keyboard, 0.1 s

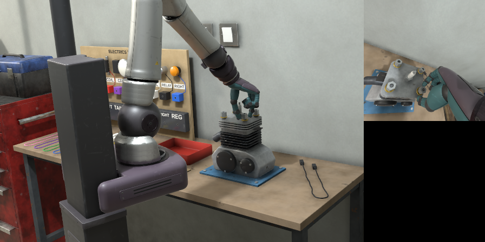R 172 431 1618, -1 100 0, 89 1 46, 15, tips 15 26 124, 15 68 125, 6 43 74, -10 40 66, -21 39 60. Base. Camera 1451, -2 26 97, 100 7 0

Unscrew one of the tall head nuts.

> e10
